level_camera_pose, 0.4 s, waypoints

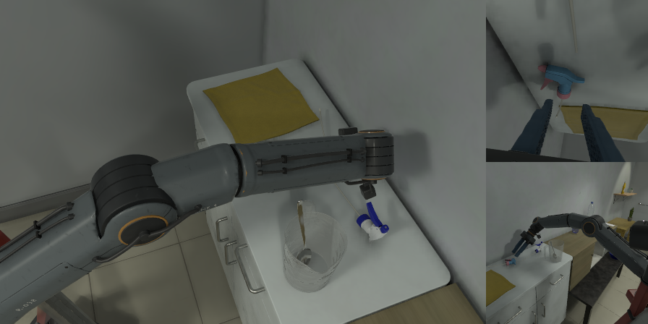R 220 782 675, -5 71 70, -99 6 -13, 45. Camera 869, 0 78 62, 100 0 0
R555696419495571570401506487045

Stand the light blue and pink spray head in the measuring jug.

R555702424497571571401506490045
